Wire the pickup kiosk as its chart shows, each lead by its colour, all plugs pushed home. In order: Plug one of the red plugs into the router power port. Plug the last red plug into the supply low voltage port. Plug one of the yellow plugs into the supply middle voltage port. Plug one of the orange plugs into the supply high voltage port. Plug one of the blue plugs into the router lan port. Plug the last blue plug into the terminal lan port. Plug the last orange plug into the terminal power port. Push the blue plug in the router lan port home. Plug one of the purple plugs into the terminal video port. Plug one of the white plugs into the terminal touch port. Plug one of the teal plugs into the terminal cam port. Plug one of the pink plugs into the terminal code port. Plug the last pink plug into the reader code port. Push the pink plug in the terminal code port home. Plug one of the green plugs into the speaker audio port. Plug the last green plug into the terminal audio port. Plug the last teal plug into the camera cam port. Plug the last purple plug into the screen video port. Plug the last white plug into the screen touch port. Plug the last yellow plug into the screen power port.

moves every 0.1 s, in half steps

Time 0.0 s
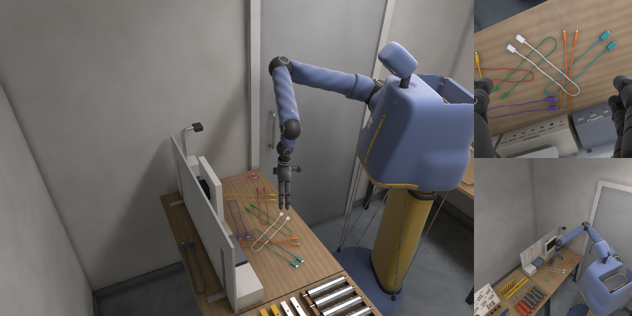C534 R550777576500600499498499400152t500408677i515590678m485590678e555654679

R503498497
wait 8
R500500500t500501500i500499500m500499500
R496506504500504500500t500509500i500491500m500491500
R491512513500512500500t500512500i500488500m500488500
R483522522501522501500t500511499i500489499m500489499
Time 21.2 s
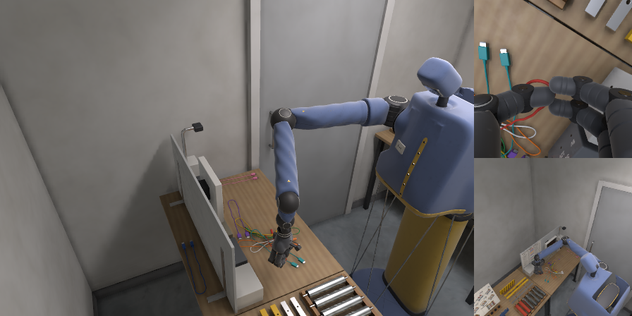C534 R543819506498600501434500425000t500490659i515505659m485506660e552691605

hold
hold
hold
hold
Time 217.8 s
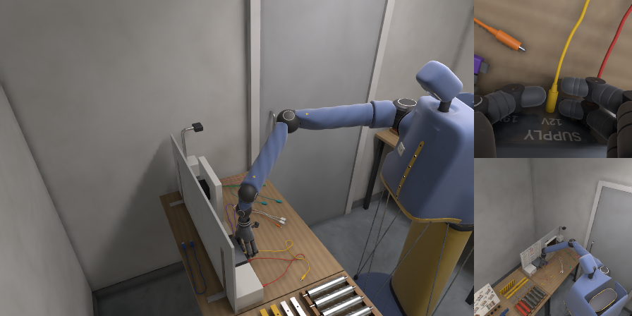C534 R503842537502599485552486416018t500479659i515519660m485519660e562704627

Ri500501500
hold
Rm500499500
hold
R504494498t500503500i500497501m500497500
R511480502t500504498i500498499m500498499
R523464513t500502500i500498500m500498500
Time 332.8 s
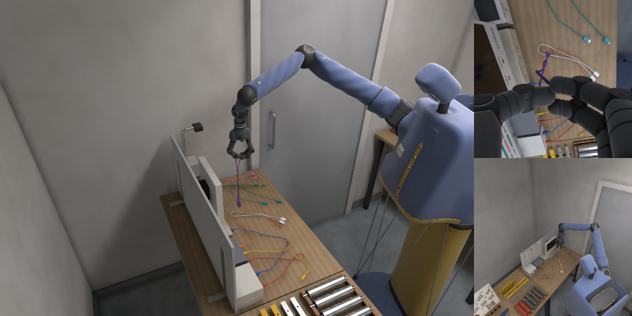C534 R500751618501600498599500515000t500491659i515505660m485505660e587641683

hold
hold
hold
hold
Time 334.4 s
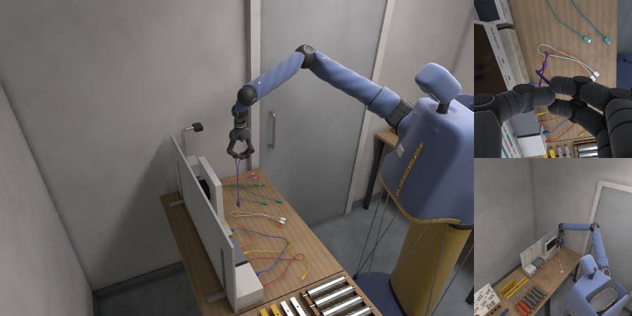C534 R500751618501600498599500515000t500491659i515505660m485505660e587641683

hold
hold
hold
hold
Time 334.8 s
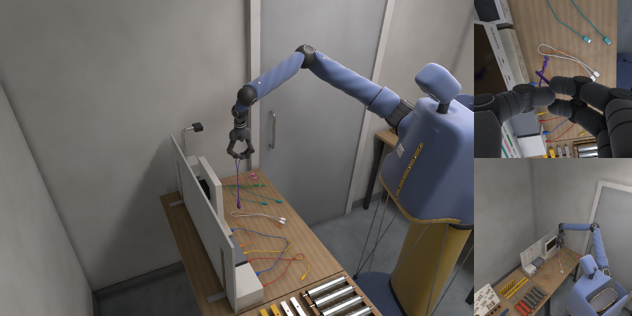C534 R500751618501600498599500515000t500491659i515505660m485505660e587641683

hold
hold
hold
hold
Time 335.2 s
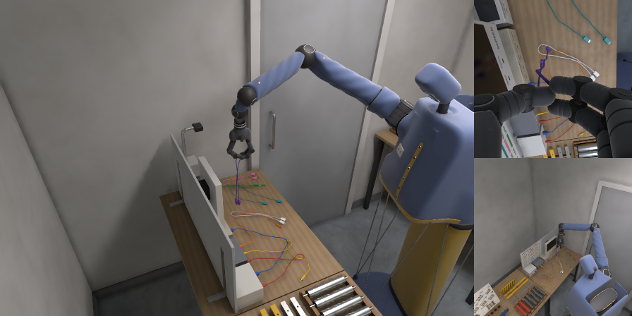C534 R500751618501600498599500515000t500491659i515505660m485505660e587641683

hold
hold
hold
hold
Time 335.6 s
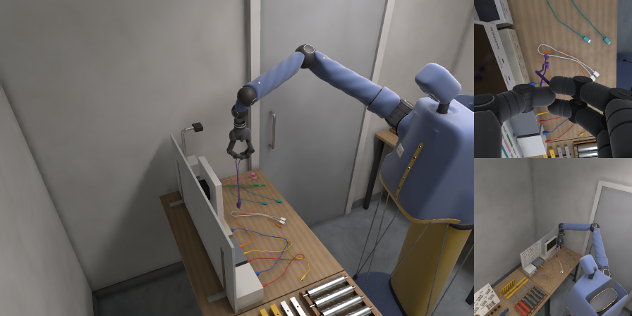C534 R500751618501600498599500515000t500491659i515505660m485505660e587641683

hold
hold
hold
hold
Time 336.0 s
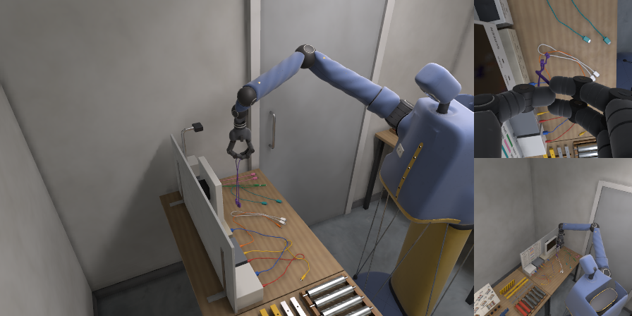C534 R500751618501600498599500515000t500491659i515505660m485505660e587641683

hold
hold
hold
hold
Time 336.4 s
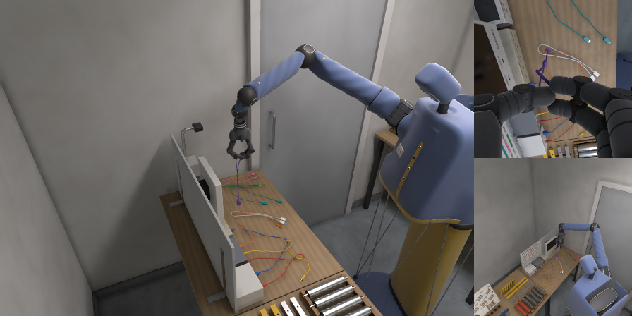C534 R500751618501600498599500515000t500491659i515505660m485505660e587641683

hold
hold
hold
hold
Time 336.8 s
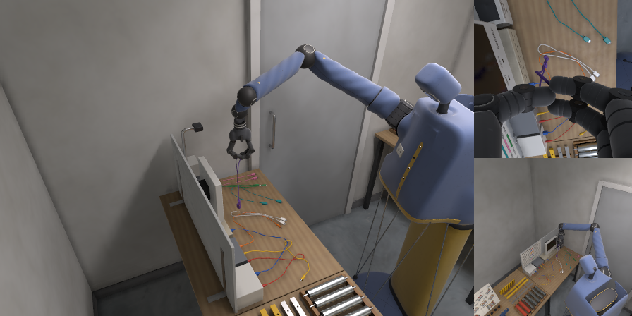C534 R500751618501600498599500515000t500491659i515505660m485505660e587641683

hold
hold
hold
hold
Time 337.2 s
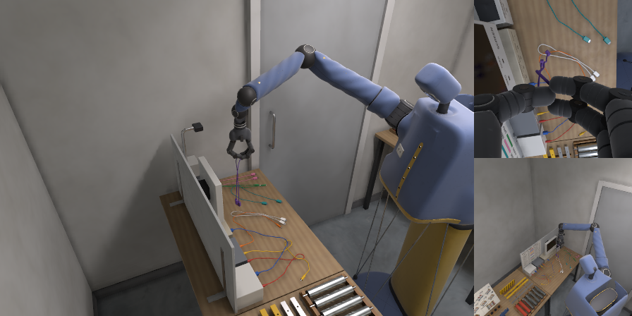C534 R500751618501600498599500515000t500491659i515505660m485505660e587641683

hold
hold
hold
hold
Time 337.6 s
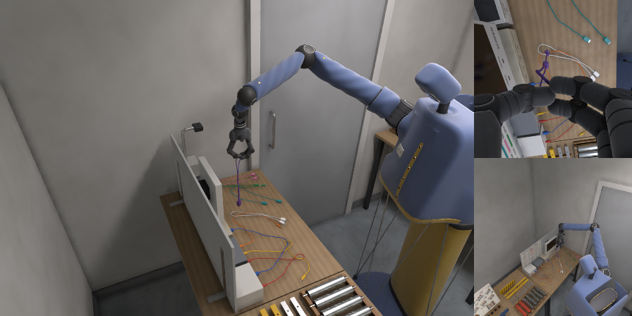C534 R500751618501600498599500515000t500491659i515505660m485505660e587641683

hold
hold
hold
hold
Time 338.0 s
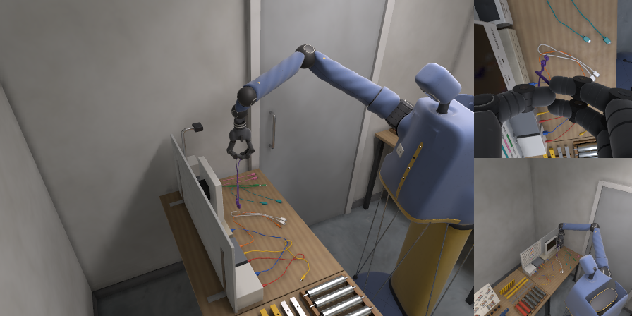C534 R500751618501600498599500515000t500491659i515505660m485505660e587641683

hold
hold
hold
hold
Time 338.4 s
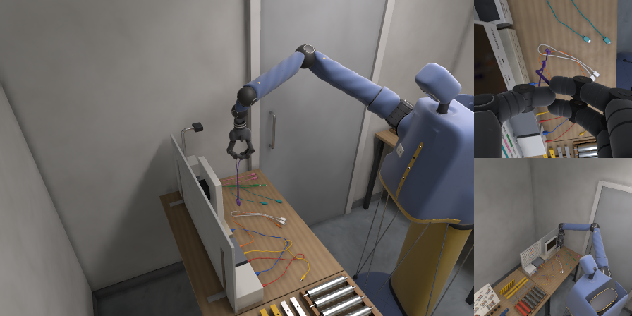C534 R500751618501600498599500515000t500491659i515505660m485505660e587641683

hold
hold
hold
hold
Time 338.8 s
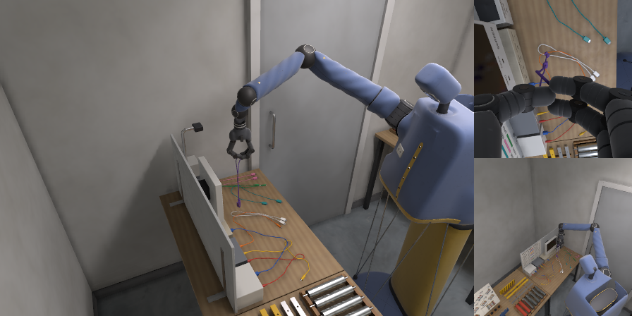C534 R500751618501600498599500515000t500491659i515505660m485505660e587641683

hold
hold
hold
hold
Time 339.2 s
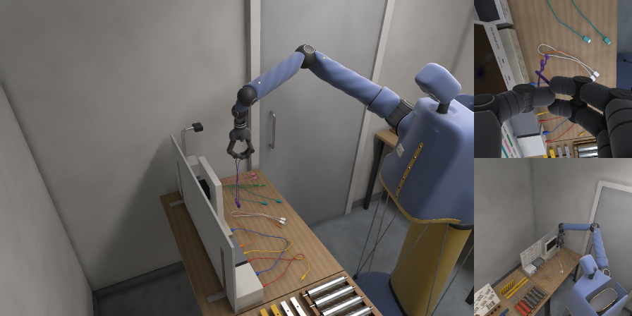C534 R500751618501600498599500515000t500491659i515505660m485505660e587641683

R507496495
R512496492
R521498486500502500500
R526498481
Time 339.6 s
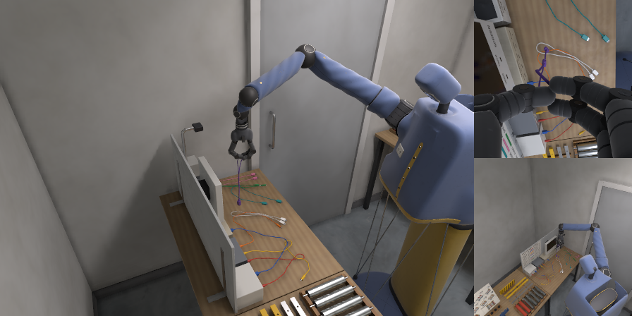C534 R502751616501600498599500514000t500491659i515505660m485505660e588641684

R537498474500502500500
R545498468500504500500
R556500462500506500500
R562500456500506500500e503500508
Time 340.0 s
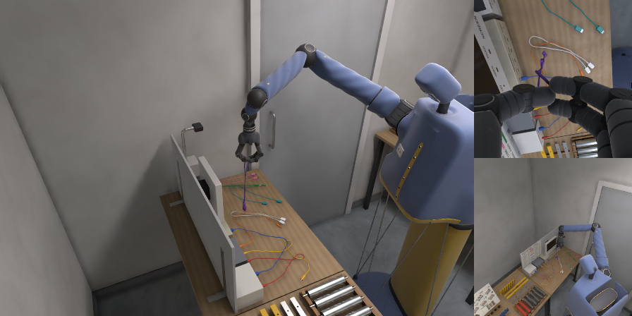C534 R512751609500600498599500511000t500491659i515505660m485505660e589641686

R571500449500506500500e503498506
R581500444500508500500e502500504
R589502438499510499500e500504503
R596500434499512499500e504484490
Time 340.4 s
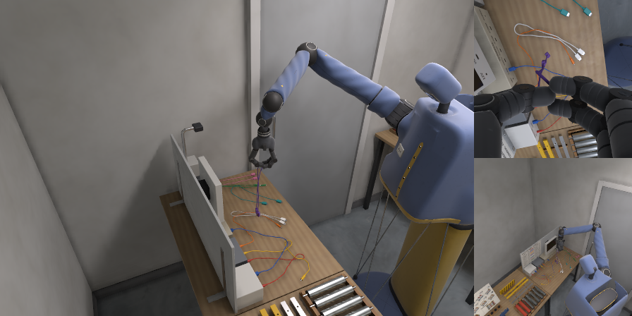C534 R529752597499600498600501505000t500491659i515505660m485505660e590640687

R601502432499514499500e506470479
R603500429499514499500e500478476
R605502428500514497500e492494476
R603502429500514497500e488500475
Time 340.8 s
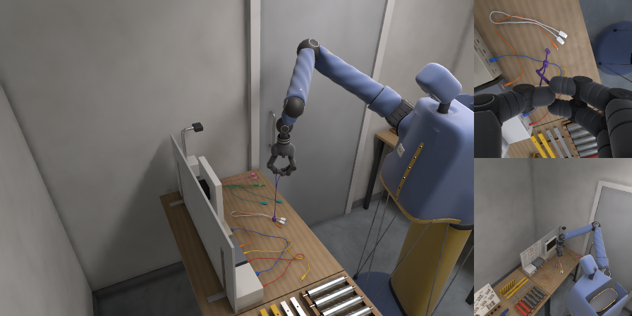C534 R551753582499600499600501494000t500491659i515505660m485505660e590634682

R603504429499516499500e486500468
R603502429499516499500
R603502429500514497500
R599502431500512497500
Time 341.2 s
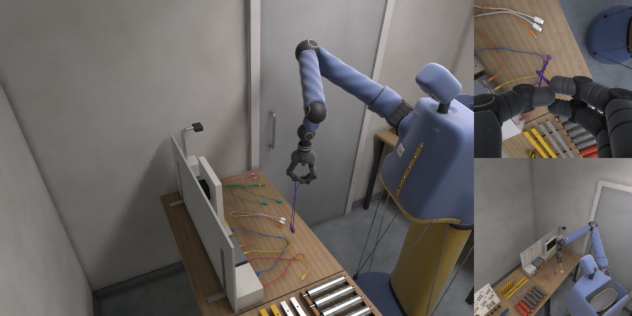C534 R573754568499600499599501483000t500491659i515505660m485505660e587633673

R592504435499510499500e484496450
R584502441499510499500e487494450
R574500449500508497500e487498452
R566502455500506497500e488500457
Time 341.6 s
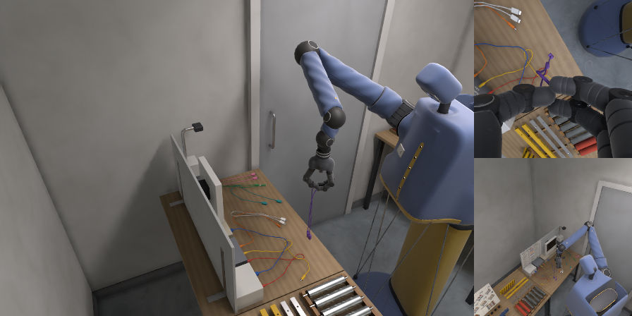C534 R588755557499600499597501477000t500491659i515505660m485505660e584631660

R558502461499504499500
R550500467499504499500
R540500471
R530500476
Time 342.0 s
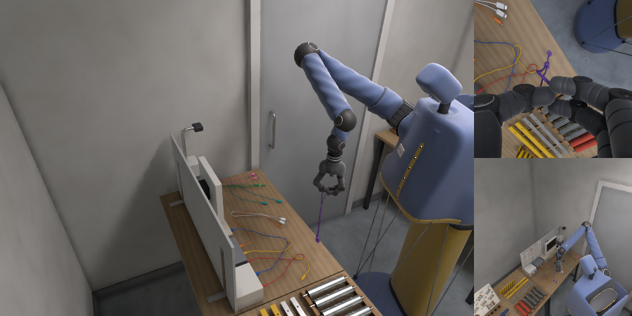C534 R599756549499600498597500474000t500491659i515505660m485505660e582630652

R522498485500502500500
R514502491
R507520495
R496544502e473550500
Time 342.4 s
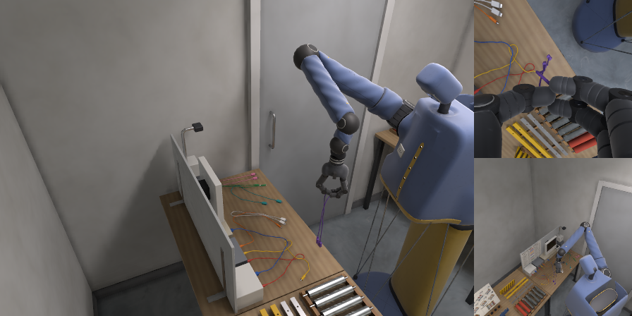C534 R601759548499600498596500473000t500491659i515505660m485505660e581631649

R474568511e465572514
R451582523e469576528
R439582534e476568538
R434576537e482562540
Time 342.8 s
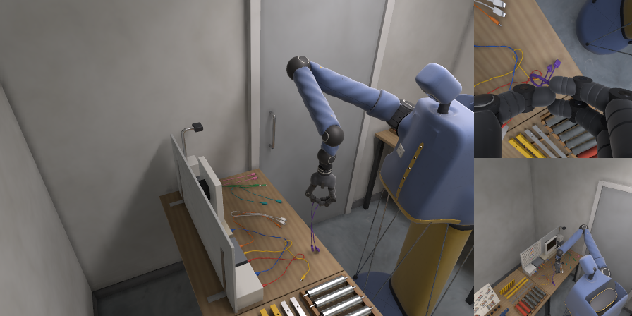C534 R591774553500600498596499473000t500491659i515505660m485505660e575646653

R434576537e485562540
R432576535e488560540
R432574535e489560539
R429574535e490560534
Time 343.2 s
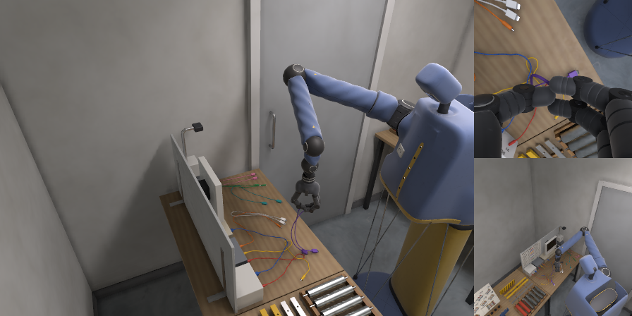C534 R575793562500600498596499473000t500491659i515505660m485505660e572658660

R428576534499500501500e493554531
R428576531e492556523
R426576527e491558516
R424576517e489556503
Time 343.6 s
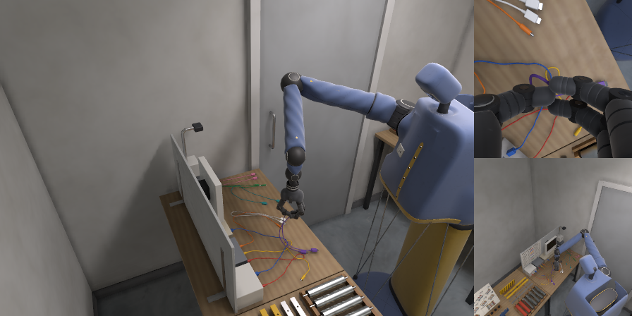C534 R559810569501600498596499473000t500491659i515505660m485505660e570670665

R421574509
R420574505
R418574503
R418574503
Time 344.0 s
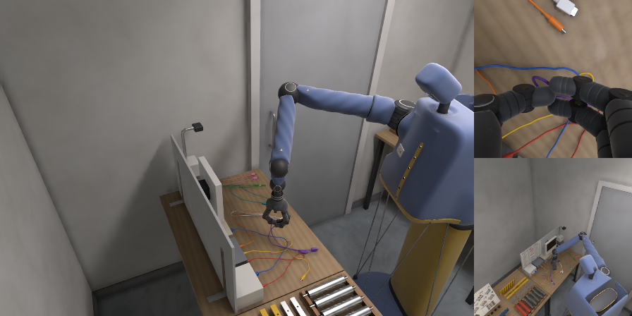C534 R544825570501600498596499473000t500491659i515505660m485505660e567682662

R419574502e488554472
R422574502e487552464
R428570502i500495497
R436564501
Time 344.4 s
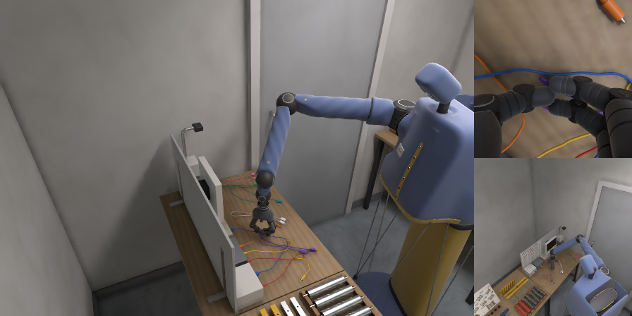C534 R527841571501600498596498473000t500491659i515505660m485505660e564693655

R459544500
R479520499
hold
hold
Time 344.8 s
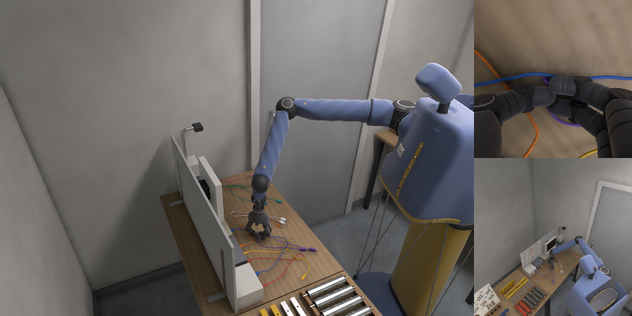C534 R521848572500600498596499473000t500491659i515505659m485505660e563698652

hold
Rt500506496i500497498m500496497
Rt500498498i500505500m500504499
Rt500489499i500514500m500514499
Rt500486500i500516501m500516500
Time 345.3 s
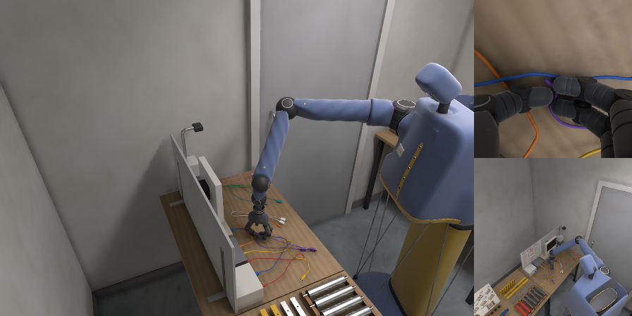C534 R521848572500600498596500473005t500485658i515513659m485512659e563698653

Ri500514502m500514501
Ri500507501m500507501
Rt500498500i500502500m500502500
hold
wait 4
